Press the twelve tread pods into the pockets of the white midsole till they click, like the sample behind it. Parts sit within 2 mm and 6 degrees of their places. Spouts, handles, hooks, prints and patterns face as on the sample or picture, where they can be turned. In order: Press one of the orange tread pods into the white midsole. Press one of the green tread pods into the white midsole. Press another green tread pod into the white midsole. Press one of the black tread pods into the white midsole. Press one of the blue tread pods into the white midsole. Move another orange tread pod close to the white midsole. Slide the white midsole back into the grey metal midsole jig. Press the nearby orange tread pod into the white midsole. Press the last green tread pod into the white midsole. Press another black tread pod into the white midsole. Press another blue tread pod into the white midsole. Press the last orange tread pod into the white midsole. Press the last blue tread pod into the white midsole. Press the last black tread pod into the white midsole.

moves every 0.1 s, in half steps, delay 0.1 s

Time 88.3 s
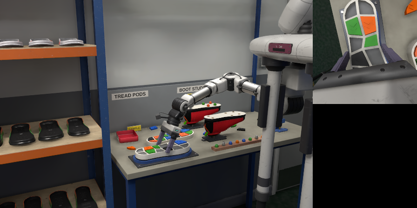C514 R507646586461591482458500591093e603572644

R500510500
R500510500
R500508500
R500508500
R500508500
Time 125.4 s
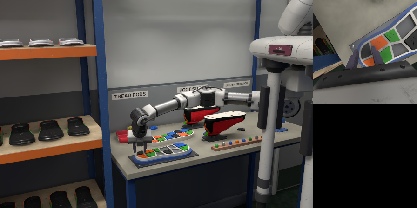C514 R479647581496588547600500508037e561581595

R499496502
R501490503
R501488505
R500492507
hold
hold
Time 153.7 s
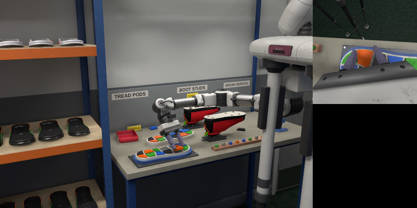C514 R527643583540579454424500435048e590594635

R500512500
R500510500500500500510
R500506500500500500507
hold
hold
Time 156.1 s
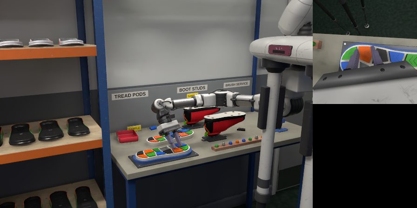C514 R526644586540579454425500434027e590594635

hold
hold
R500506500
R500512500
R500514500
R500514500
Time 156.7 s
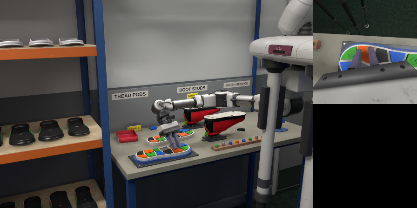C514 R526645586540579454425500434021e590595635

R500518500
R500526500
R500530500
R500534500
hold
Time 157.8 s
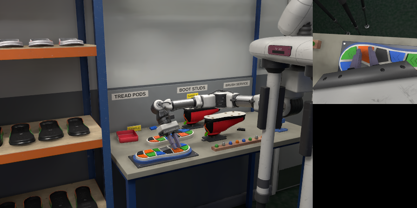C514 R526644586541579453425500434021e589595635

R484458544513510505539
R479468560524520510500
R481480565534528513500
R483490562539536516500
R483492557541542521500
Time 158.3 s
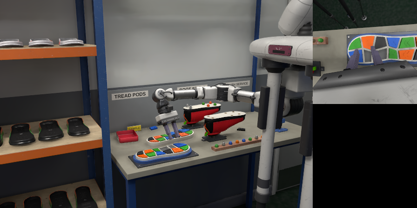C514 R523635597530588462417505445042e593585638

R484494551541544524500
R486494547539546528500
R488494544536548530500
R490494545533548531500
R488494544527548532500
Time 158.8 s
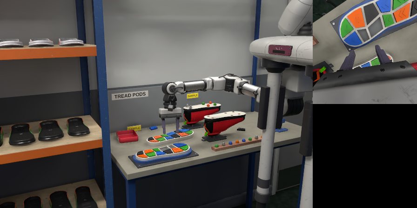C514 R519633611499600491401498484060e604573644

R488494544524548535500
R488494544520548537500
R488494544517548538500
R487496546512546539500
R487496546509546540500
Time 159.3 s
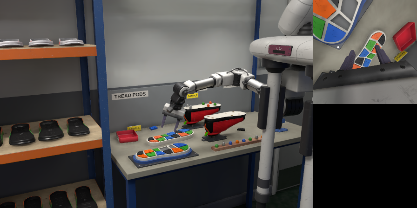C514 R516632622471594518408467523060e614566647

R488496549505546542500
R488498549501546542500
R487500550496546542500
R485500554494546543500
R486500556490544545500
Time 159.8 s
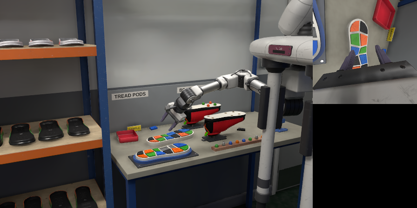C514 R512631635451578538443438553060e621570650

R486500559484544544500
R485502561478546538500
R484502560473548530500
R484504563468548523500
R484504563466550519500
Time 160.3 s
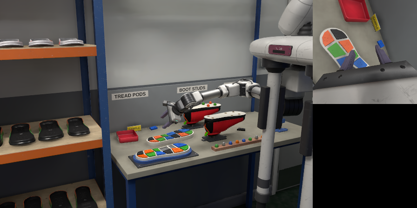C514 R508631650444567549493437577060e625584653

R484506563466552519500
R483508562467552518500
R483508564469554517500
R483510562474554517500
R483510562480556518500
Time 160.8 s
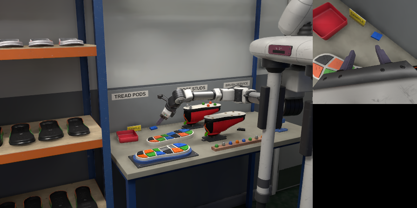C514 R504633667457574552541465584060e618593651

R483512564483558520500
R482516566486558524500
R480522570491554527500
R479530571498546527500
R479538571502538524500
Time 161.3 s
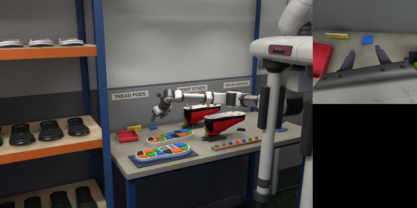C514 R500637684470575559582489556060e607598645

R483544557502524517500
R487540541502512508500
R493530524502504504500
R496518511
hold
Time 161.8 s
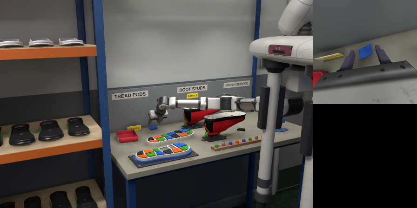C514 R496647697474571565593500538060e599603640

hold
R498500499
hold
hold
hold
R498506503
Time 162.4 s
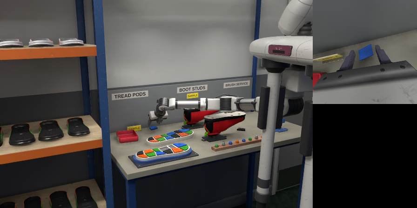C514 R496648697473571565593500538060e599603640

R497514505
R494522506
R494524506
R497520505
R499512506
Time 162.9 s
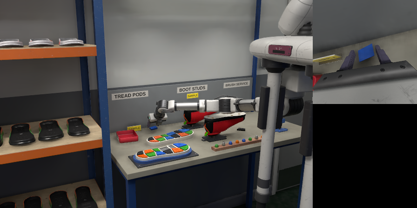C514 R494652699473571565593500538060e597604639

R498506503
hold
hold
R500498500500500500475
R500500500
hold
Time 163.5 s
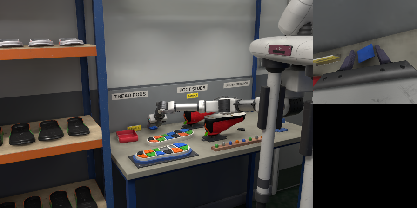C514 R494654699473571565592500538060e596605638

hold
hold
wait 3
R501490498
R501476494500498500500
R506456482499496497500
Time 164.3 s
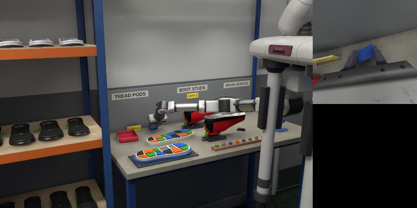C514 R494653699473571565592500538046e597605638

R509444468496490495500
R512440451494476490500
R513444438495462485500
R514456429497450482500
R512468428501442482500
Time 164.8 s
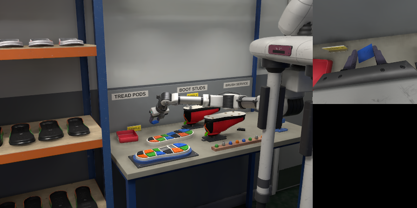C514 R497640689468574559585495553046e604599644

R511478430511438485500
R510482432518438490500
R509486433523440493500
R510488432527442493500
R508490431532444489500
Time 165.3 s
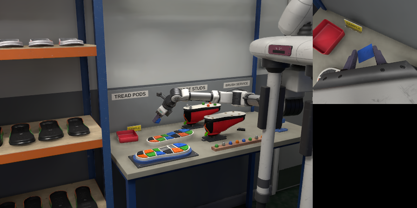C514 R499633671449574545546479586046e618597650

R508492431532446484500
R507494432529448478500
R508496435524448470500
R508498435520450465500
R508498435517450463500
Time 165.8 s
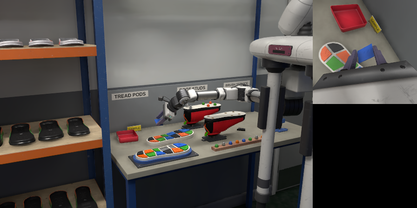C514 R502631654441572537495452587046e624589652

R509498438511448462500
R509500441506448462500
R507500441501448463500
R507502444495446465500
R506502446490446466500
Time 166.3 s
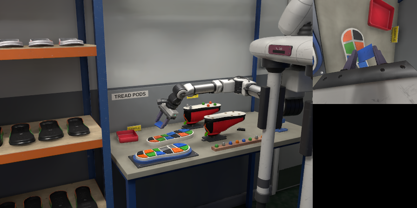C514 R504631638454587519442455568046e617578650

R507504448487446467500
R507506448483446469500
R507506448478446473500
R506508450473446475500
R506508450469446477500
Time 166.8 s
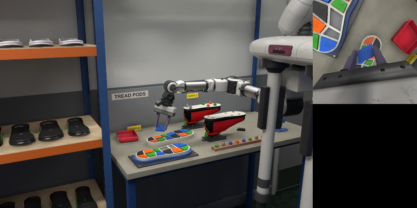C514 R506632624478597489408483534046e607579646

R506508450465446480500
R508510451462448482500
R508512447458450485500
R508514442456454488500
R510516436457460494500
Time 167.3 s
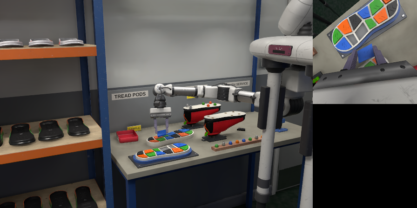C514 R507634611508589454401504489046e592588638

R511520434463466497500
R511524437471476497500
R509524445483486497500
R505520464
R504514481497498501500
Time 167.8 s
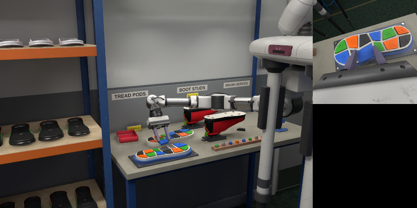C514 R510640595526571435407500463046e584598630

R500508496
R500502500
hold
hold
hold
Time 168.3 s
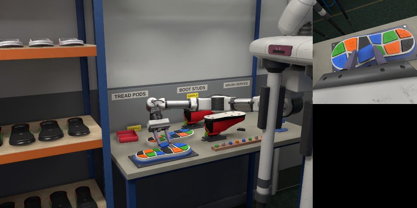C514 R510642593527571435408500462046e584600629

R502508501
R503514502
R503518502
R502514501
R500512500
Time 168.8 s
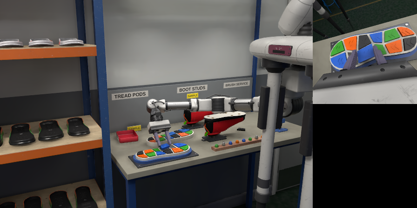C514 R511644593527571434407500462047e585601630

R500508500500500500510
R500506500500500500506
hold
hold
R498500499
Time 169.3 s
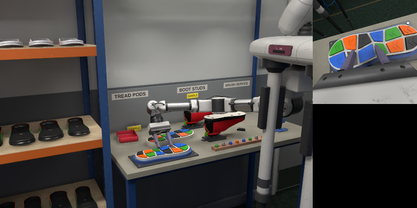C514 R511646593526571434407499462057e585602629

R498494499
R499486502
hold
hold
R500500500
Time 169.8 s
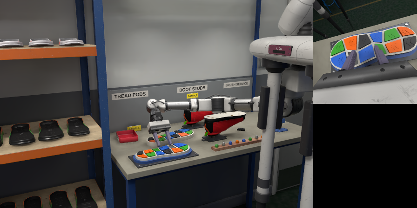C514 R510644593527571435407500462053e585601630

R500500500500500500469
hold
hold
hold
hold
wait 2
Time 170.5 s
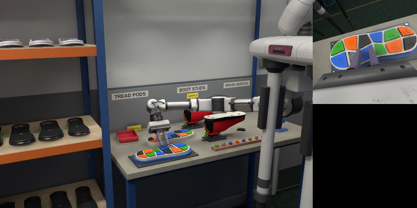C514 R511644593527571435407500462022e585601630

hold
R500502500
R500508500
R500512500
R500516500
R500518500
R500524500
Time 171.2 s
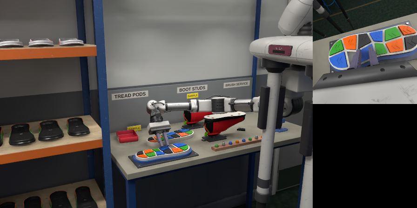C514 R511645593527571434408499462022e585602629

R500530500
R500534500
R500538500
hold
hold
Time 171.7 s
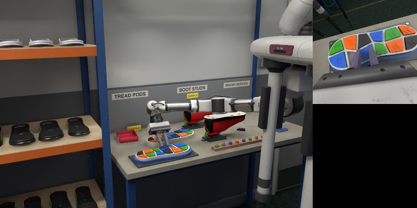C514 R511645593527570433408499462022e584602629

R500516500
R500494500
R500476500504500500500
R502460504
R514452515
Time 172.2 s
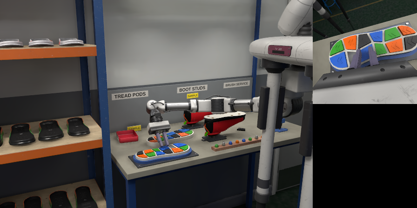C514 R510644593527570434408500462022e584601629

R527452530503502502519
R545452545509506505500
R560456551511512509500
R570458555516516512500
R572460556521520515500
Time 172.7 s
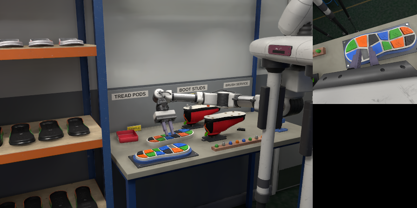C514 R519632601522575438406499466026e596596640

R569462556526526520500
R567464555528530523500
R565464554529534526500
R565464552529536526500
R562464552528536528500
